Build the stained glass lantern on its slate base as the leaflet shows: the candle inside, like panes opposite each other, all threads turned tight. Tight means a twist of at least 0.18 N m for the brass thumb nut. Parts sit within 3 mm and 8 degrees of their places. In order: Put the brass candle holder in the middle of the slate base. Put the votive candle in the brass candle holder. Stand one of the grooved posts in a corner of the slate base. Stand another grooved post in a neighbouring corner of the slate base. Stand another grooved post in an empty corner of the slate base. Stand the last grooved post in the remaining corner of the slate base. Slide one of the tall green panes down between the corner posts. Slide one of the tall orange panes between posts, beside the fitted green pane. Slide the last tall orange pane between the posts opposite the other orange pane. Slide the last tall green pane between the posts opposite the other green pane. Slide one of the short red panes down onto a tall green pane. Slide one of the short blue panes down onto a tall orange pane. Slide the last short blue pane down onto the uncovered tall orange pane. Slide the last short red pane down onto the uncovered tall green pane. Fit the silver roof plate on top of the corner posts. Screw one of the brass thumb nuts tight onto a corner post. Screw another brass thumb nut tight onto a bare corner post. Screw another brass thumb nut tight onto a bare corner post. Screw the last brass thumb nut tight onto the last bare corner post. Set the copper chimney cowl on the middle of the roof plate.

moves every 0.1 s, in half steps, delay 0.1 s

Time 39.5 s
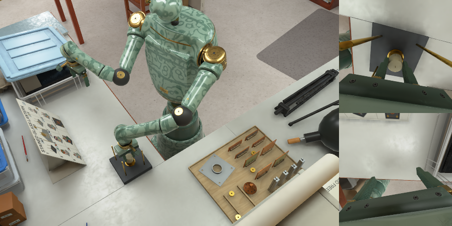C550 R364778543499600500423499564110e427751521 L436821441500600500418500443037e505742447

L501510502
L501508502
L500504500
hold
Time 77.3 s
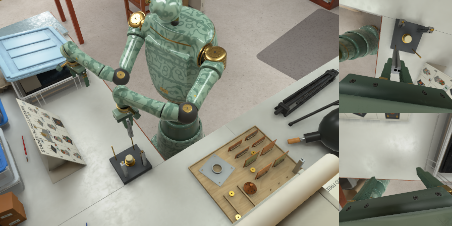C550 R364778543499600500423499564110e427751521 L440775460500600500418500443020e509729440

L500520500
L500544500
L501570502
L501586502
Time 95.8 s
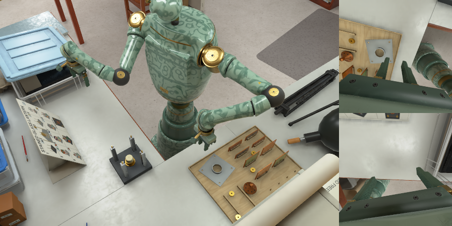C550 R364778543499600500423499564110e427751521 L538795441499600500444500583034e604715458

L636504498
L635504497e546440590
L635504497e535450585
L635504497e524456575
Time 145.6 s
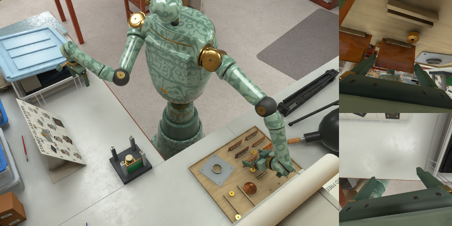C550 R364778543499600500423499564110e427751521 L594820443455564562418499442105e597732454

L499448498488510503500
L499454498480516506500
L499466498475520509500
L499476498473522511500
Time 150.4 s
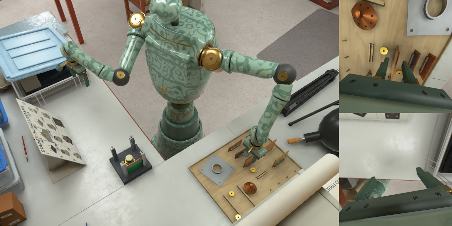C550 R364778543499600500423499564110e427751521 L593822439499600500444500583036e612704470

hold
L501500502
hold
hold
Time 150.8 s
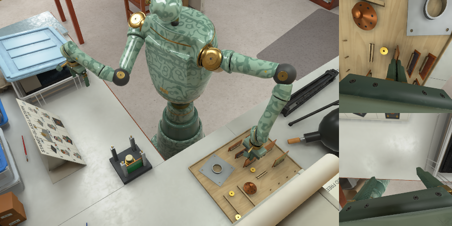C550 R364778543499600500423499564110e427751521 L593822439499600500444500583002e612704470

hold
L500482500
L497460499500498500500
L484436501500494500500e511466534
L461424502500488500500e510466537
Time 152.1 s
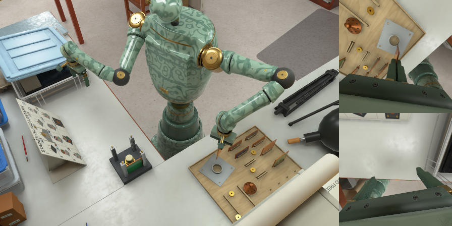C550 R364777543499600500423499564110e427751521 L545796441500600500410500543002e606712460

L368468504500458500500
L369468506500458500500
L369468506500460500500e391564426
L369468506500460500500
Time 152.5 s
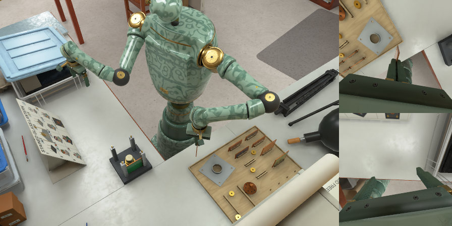C550 R364777543499600500423499564110e427751521 L517789443500600500401500513002e586729444

L369468506500458500500
L370470507500458500500
L369468508498460501500
L369468508499460503500
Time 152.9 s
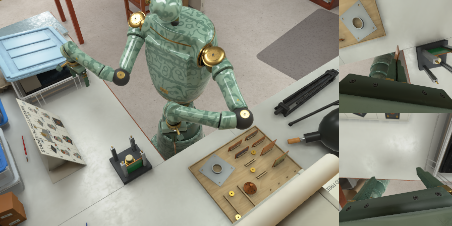C550 R364778543499600500423499564110e427751521 L489782444500600501402500482002e556735434

L367468507499460503500
L372468506498460501500e373480501
L384474506498464501500e387472508
L404484504499470503500e410472512
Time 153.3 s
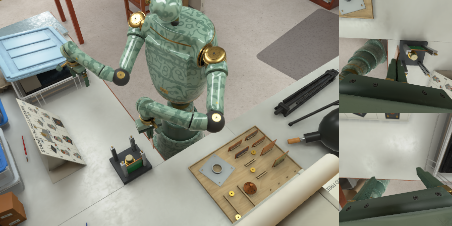C550 R364778543499600500423499564110e427751521 L460775445500600500412500453002e528732434

L441504501499482503500e447490511
L477520498499492503500
L497522499
L503514501
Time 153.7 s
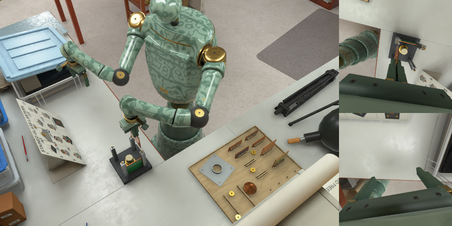C550 R364778543499600500423499564110e427751521 L449777446499600500418500443002e521732436

L500506500
L500504500
hold
hold
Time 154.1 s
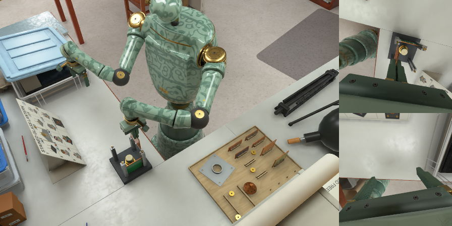C550 R364778543499600500423499564110e427751521 L449779446499600500418499443002e521733436

hold
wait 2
L501510504
L502522506500502500500
L501524504
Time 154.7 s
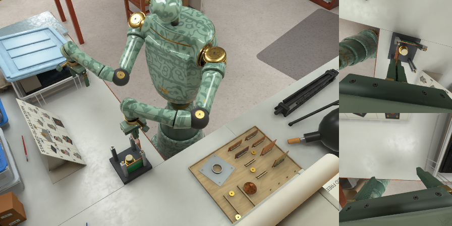C550 R364778543499600500423499564110e427751521 L449780446499600500418500443002e521734436

L501520502
L501516502
L501514502
L500508500
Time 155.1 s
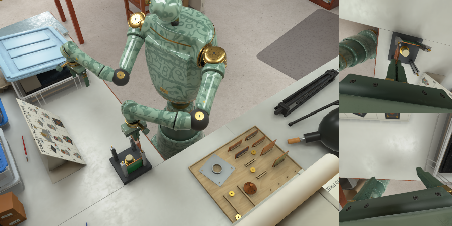C550 R364778543499600500423499564110e427751521 L450785447499600500417499444002e522737437

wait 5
L501498502
hold
hold
L500516500
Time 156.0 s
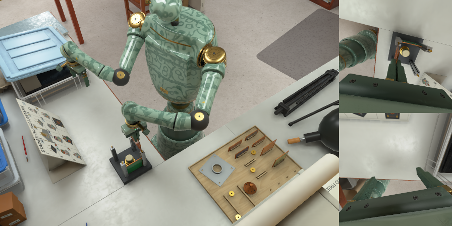C550 R364778543499600500423499564110e427751521 L450786447499600500417499444002e522737437

L500536500
L501562502502500499500e502522506
L503578501e504530509
L503586501501500502500e504542514
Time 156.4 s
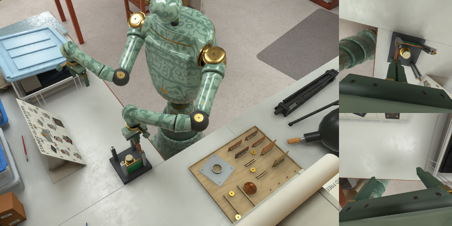C550 R364778543499600500423499564110e427751521 L449796446500600501417500444002e522742439

L501582502
L501566502
L500546500
L500528500
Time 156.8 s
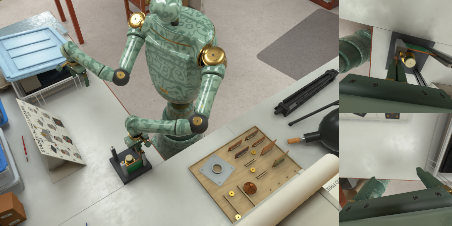C550 R364778543499600500423499564110e427751520 L449812446499600501417500443002e522749442

L501518502502500499500
hold
L501504502500500500500
hold
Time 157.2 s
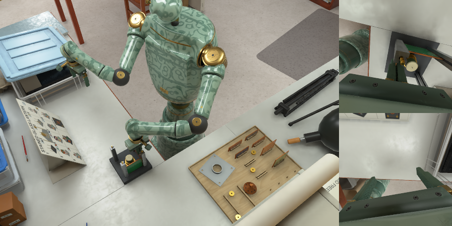C550 R364777543499600500423499564110e427751521 L449815446499600502417500444002e522750442

hold
L500498500500500500500
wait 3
L501500502500500500524
hold
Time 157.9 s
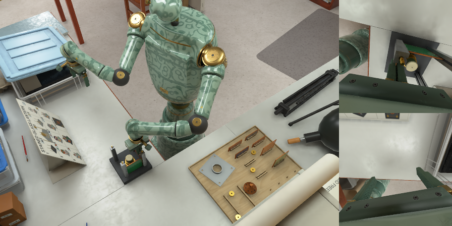C550 R364778543499600500423499564110e427751521 L449815446499600503417500444002e522750442

hold
L500498500
hold
hold
L501484502
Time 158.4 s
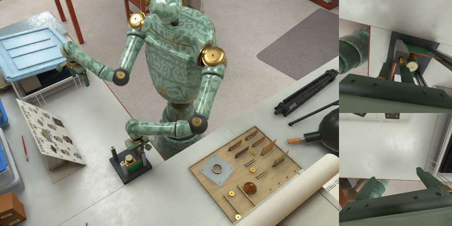C550 R364778543499600500423499564110e427751521 L449815446499600503417501444026e522750442

L501468502
L501454502
L501448502499500498500
L500446500
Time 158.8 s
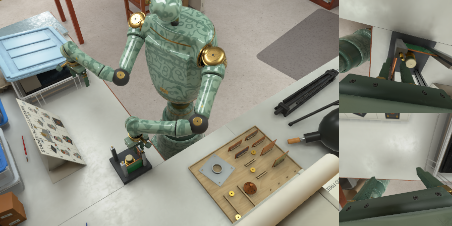C550 R364778543499600500423499564110e427751521 L450807446499600502417500444026e522746440

L503446501
L514436503500504500500
L533432502500510500500
L573454504500520500500
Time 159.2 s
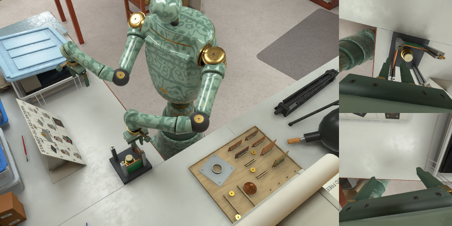C550 R364778543499600500423499564110e427751521 L451794447499600502416500446026e525738436

L611482508500528500500
L631500509500534500500
L634506509502536499500
L635510511502536499500
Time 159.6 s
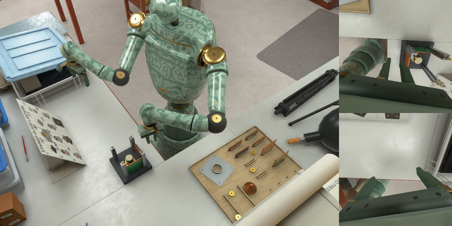C550 R364778543499600500423499564110e427751521 L475790448498600501407498464026e550735433

L635512511501536497500
L634510509501534497500
L635510511502534499500
L635510511500536500500
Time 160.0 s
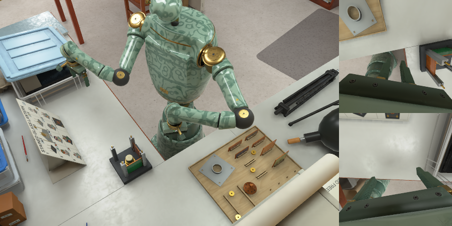C550 R364778543499600500423499564110e427751520 L503793449499600501401499490026e579730440

L634510509499536498500
L632510510501536497500
L632510510502534499500
L632508510500534500500
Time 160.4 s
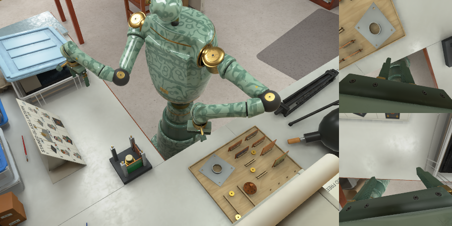C550 R364778543499600500423499564110e427751521 L532795451499600501401499517026e604716458

L632508510500534500500
L632508510500534500500e549426606
L634508509499536498500e534432602
L634508509499536498500
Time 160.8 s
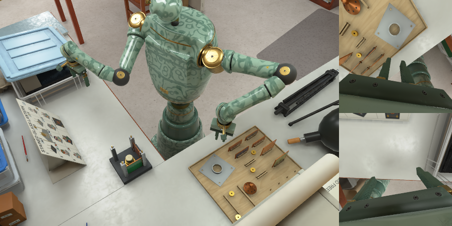C550 R364778543499600500423499564110e427751521 L560797453499600501409499542026e616700481

L632508510500534500500
L631508509500534500500
L631510509499536498500e499464549
L631510509499536498500e501478540
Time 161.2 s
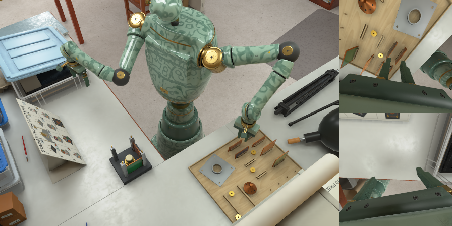C550 R364778543499600500423499564110e427751520 L589799455499600500423499564026e616689494

L629508510500534500500e502492532
L614512508500530500500e506504523
L591516507499526498500e507516514
L553522503499516498500
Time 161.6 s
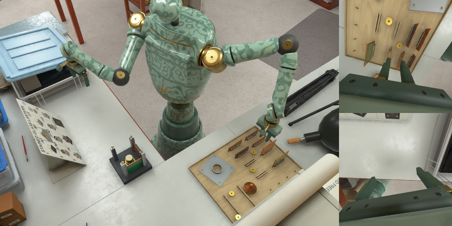C550 R364777543499600500423499564110e427751520 L614802456499600500440500580026e618690500

L520526501
L504520499502502499500
L500512500
hold
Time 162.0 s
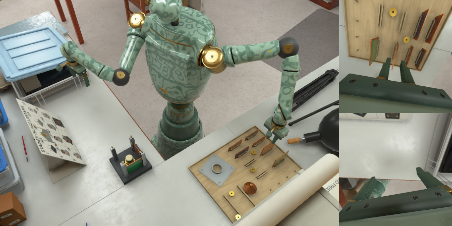C550 R364778543499600500423499564110e427751520 L619807456500600500444500583026e618693498

L498502501
hold
hold
hold
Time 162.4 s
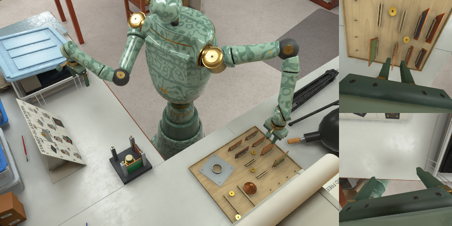C550 R364778543499600500423499564110e427751520 L619807457500600500444500583026e618693498

L500514500
L499532498498500501500
L499550498
L500556500
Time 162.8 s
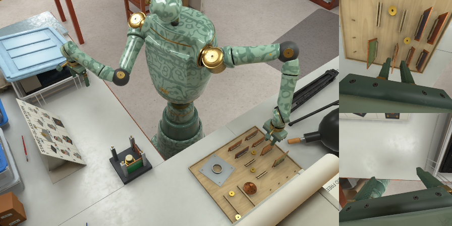C550 R364778543499600500423499564110e427751520 L619814456499600500444500583026e619697494

L500548500
L500534500e503526486
L498516501
L501504502
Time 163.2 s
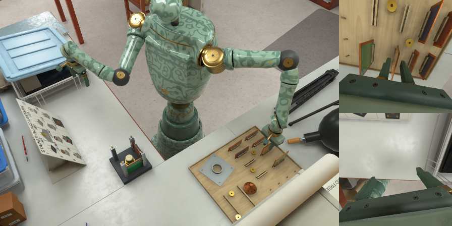C550 R364777543499600500423499564110e427751521 L619822456499600500444500583026e620703491

hold
hold
L500498500500502500474
hold
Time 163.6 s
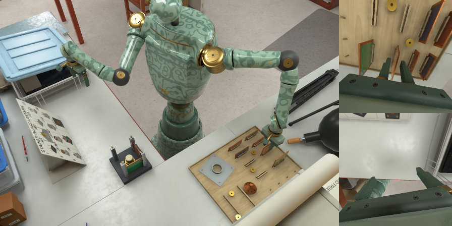C550 R364778543499600500423499564110e427751521 L619822456499600500444500583009e619703491

hold
hold
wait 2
L500482500
L497462499500498500500
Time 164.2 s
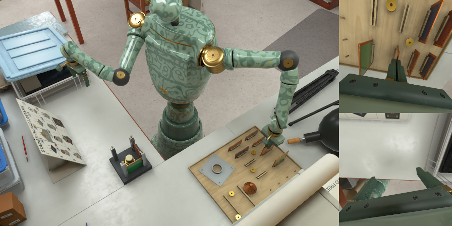C550 R364778543499600500423499564110e427751521 L619821456499600500444500583002e619702491

L483440499500496500500
L462426497500492500500
L427436491500482500500e489456512
L392454486500474500500e491476494
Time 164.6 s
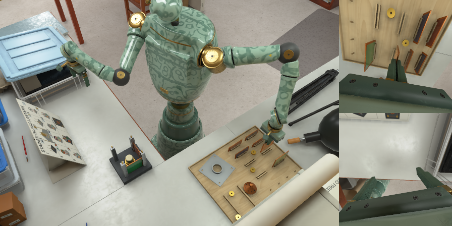C550 R364777543499600500423499564110e427751521 L613808456500600500440500580002e618692495

L375468482500470500500e494494480
L370472481501470502500e497510471
L370474481499470503500
L371474483498470501500
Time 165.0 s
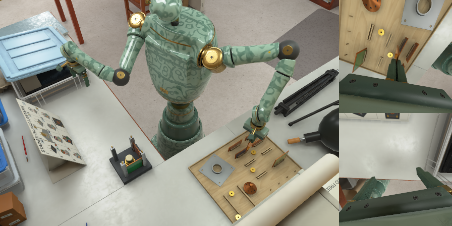C550 R364778543499600500423499564110e427751521 L586801452500600500424500565002e617693489

L372474485500470500500
L371474483501470502500
L372474482501470502500
L372472482500468500500
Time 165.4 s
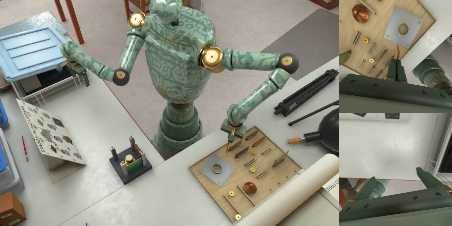C550 R364778543499600500423499564110e427751521 L559795448500600500412500547002e613703473

L371472483500468500500
L371474483498470501500
L372474482498470501500
L372474482500470500500
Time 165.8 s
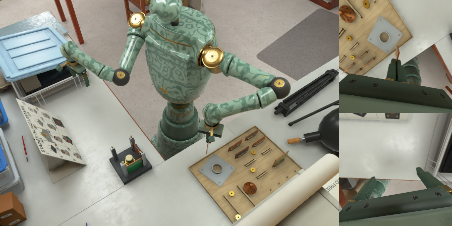C550 R364778543499600500423499564110e427751521 L531789445500600499403500525002e599720452

L371474483500470500500e385556418
L372474485500470500500e378538430
L374472483498472501500
L372472485499470503500
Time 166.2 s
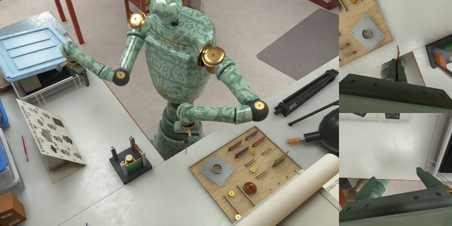C550 R364778543499600500423499564110e427751521 L503784441500600500400500502002e572729437

L371472483501470502500
L371472483498470501500
L371474483498470501500
L372474482498470501500
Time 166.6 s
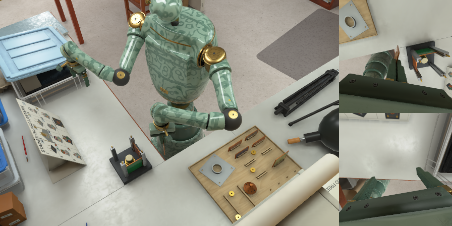C550 R364778543499600500423499564110e427751521 L475778438500600500402500479002e544730432

L374472483499472503500
L374472483498472504500
L372474482498470501500
L377480481498470501500
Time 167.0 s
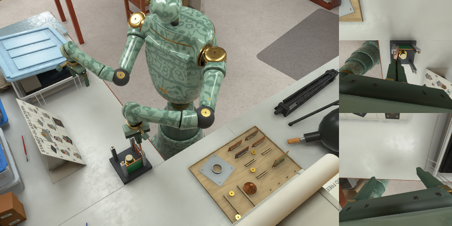C550 R364777543499600500423499564110e427751521 L448772434500600501409500458002e516726437

L398504484497476502500e398482549
L425528488497482502500e423496547
L460536491
L487534494
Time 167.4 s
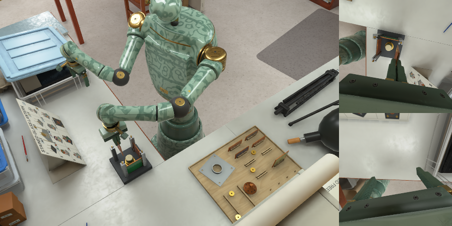C550 R364778543499600500423499564110e427751521 L427774432501600501417501444002e498724447

L499524496499500503500
L502512499
L502506499
hold
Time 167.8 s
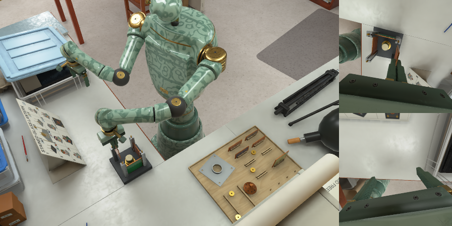C550 R364778543499600500423499564110e427751520 L427778431499600500418500443002e498726447

hold
hold
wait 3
L503510498
L504522495
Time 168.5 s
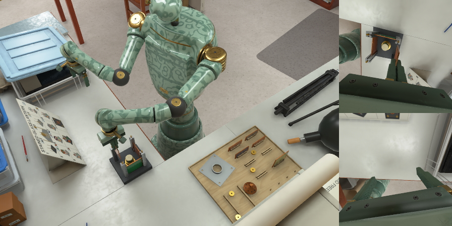C550 R364778543499600500423499564110e427751521 L427779431499600500417500444002e498727447

L502526496
L502522499
L501518502
L501514502
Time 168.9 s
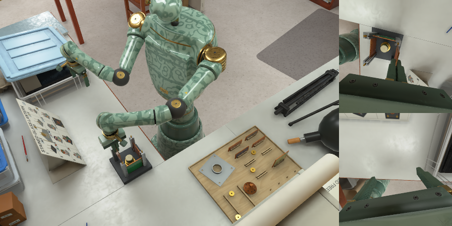C550 R364778543499600500423499564110e427751521 L427784430499600500418500443002e498730447

L501508502
hold
hold
L500516500
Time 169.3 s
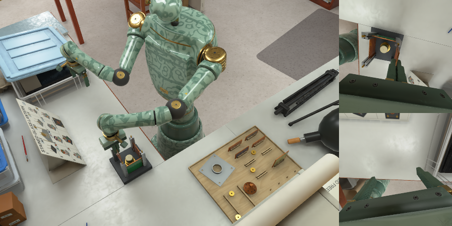C550 R364778543499600500423499564110e427751520 L427786431499600500418500443002e498730448

L500538500
L501562502
L500578500
L500584500
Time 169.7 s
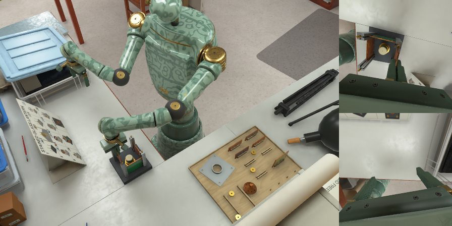C550 R364778543499600500423499564110e427751520 L427796430500600500418500443002e496737451

L499582503
L501566502
L500546500
L500528500
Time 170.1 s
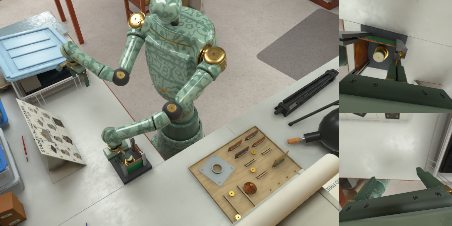C550 R364778543499600500423499564110e427751520 L427812430500600501418500443002e493743456

L500516500
hold
hold
hold
